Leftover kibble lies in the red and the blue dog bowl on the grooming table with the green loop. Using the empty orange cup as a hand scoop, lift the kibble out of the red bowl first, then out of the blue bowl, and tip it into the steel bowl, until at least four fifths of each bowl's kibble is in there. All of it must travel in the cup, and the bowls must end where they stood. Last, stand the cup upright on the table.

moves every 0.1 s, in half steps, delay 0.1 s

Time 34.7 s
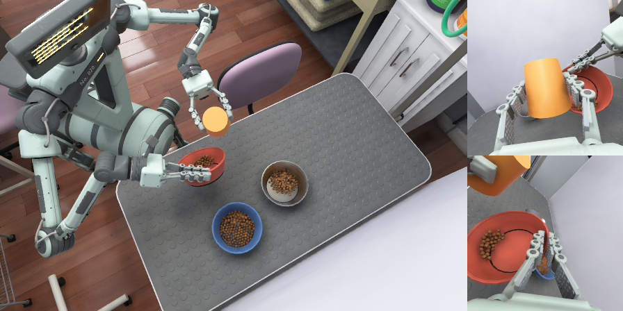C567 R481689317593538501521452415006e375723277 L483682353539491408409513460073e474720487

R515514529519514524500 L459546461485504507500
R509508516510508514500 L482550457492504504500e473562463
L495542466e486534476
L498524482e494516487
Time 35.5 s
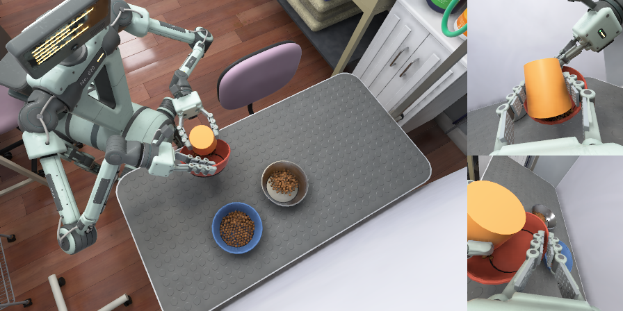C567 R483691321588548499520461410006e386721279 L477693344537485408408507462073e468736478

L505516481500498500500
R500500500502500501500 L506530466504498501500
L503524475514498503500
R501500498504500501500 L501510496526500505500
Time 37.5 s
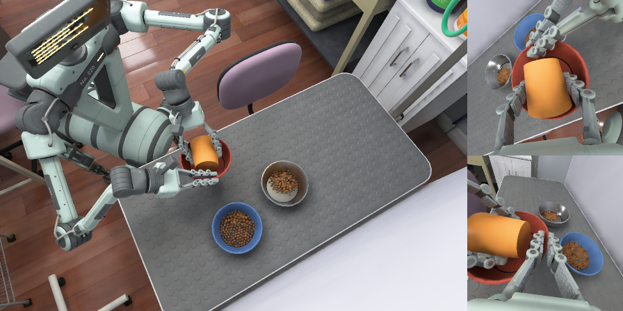C567 R484700315584550522522506403006e377731282 L479701334530584455405525482073e487678438

R499518491524500505500 L500506494536500507500
R501518492522500504500 L502504494536498507500
R501518492520500503500 L501502496538498506500
R501518492519502505500 L501500498538500506500e467448439
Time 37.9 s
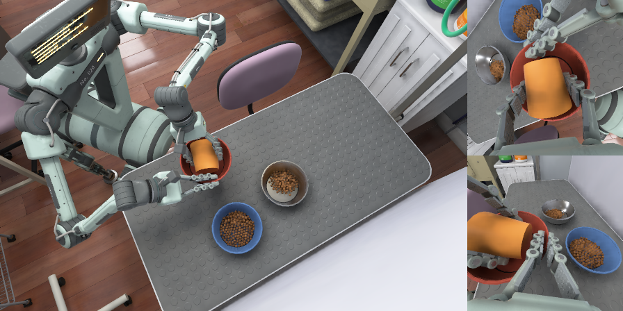C567 R484703315582548530522522405006e375734284 L479702333526594477404524488073e484672427

R501518492518502504500 L500496500537500505500e462434446
R501516492514500503500 L500492500537498505500e455434443
R501514492509502503500 L501488498539498504500e443438434
R501510492504502501500 L504484495539500504500e433448427
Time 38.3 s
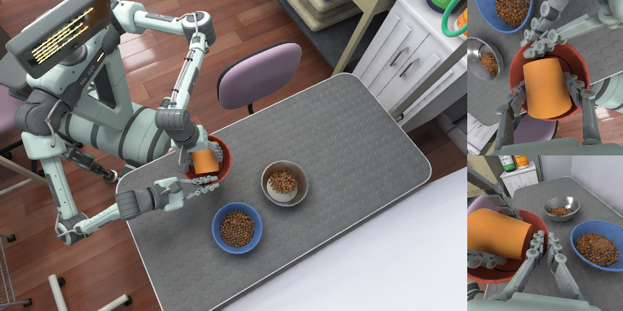C567 R484706314581545537522536409006e374738286 L479701332521598504403522494073e476660414

L504474489537500505500e423464420
R500502494494500500500 L504460489529498502500e422474422
R499490502485500499500 L500434500511500500500e448458468
R499480504478500496500 L505416515495504496500e476434519
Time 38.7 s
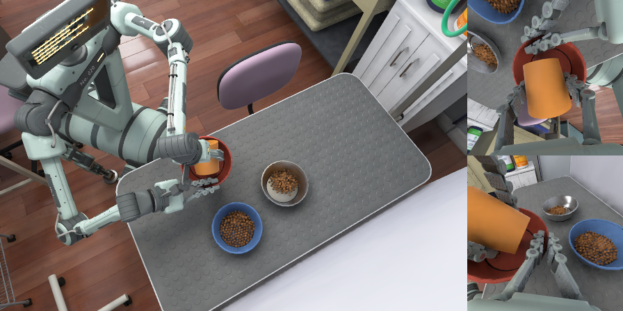C567 R484707313581547535521532408006e374738286 L480692330518594527402519499073e458649397

R499472508474500495500 L535432509484512490500e498444533
R498476506474500497500 L566464488482522485500e511474529
R499488502484500498500 L584490475482526480500e518490526
R500496500 L588500470480524478500
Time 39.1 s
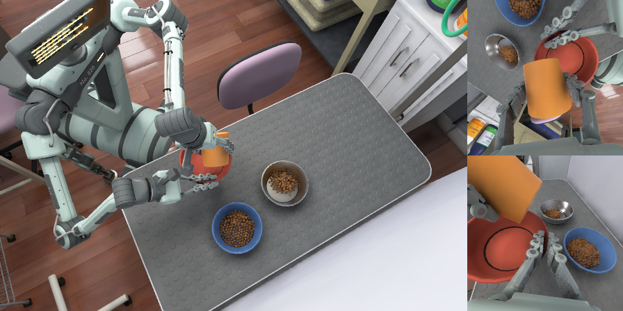C567 R484702314583549526521515403006e376733283 L490682330528595515404527508073e458641402

L587510466480524478500
L589524460480524478500
L589538456480522480500
L584548452480522480500
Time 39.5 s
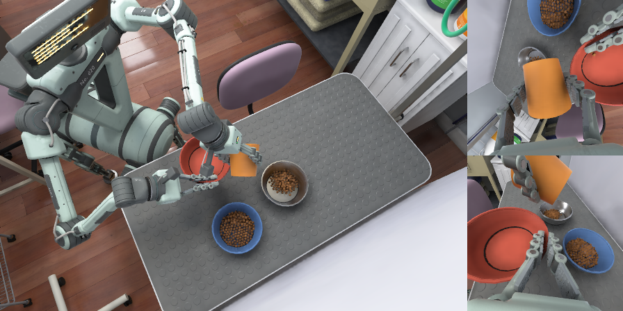C567 R484702314583549526521515403006e376733283 L512686321545589493414546520073e465645408

L583554449480520480500
L581556449477518481500
L574554455473516486500
L569548463468512488500e533542527
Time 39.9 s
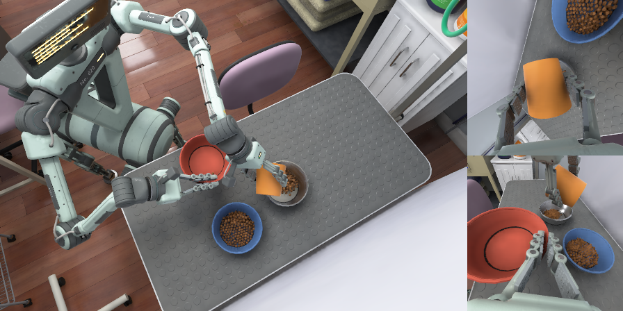C567 R484702314583549526521515403006e376733283 L527697312554581475423559523073e469653408

L553534479464506493500
L533524491461502501500
L523518500460502505500
L518516502464502504500
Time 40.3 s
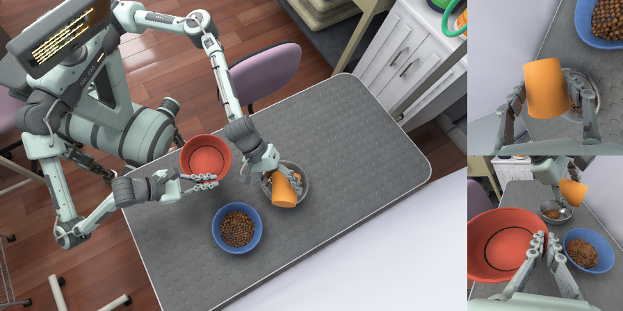C567 R484702314583549526521515403006e376733283 L538704308554567450425566507073e479663420

L510510502478500503500
L503502499493500502500
L498500499
hold
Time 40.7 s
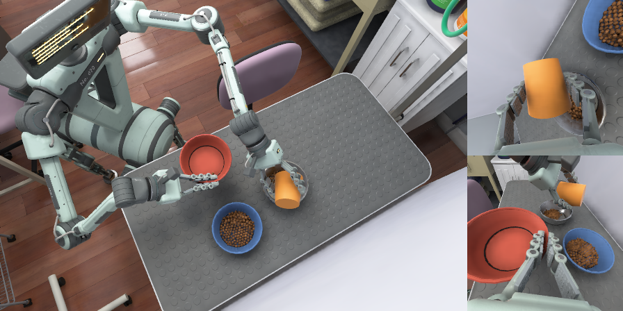C567 R484702314583549526521515403006e376733283 L540705308553563443424565501073e481665424

hold
hold
hold
hold
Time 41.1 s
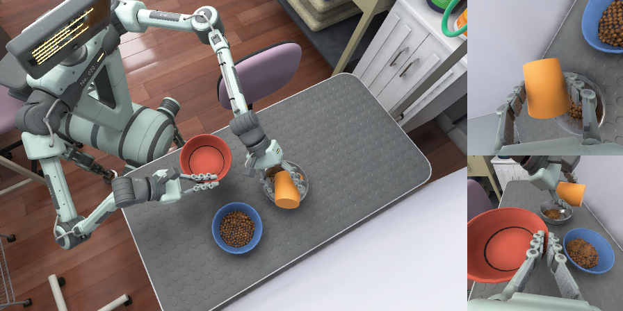C567 R484702314583549526521515403006e376733283 L540705308553563443424565501073e481665424

hold
hold
hold
hold
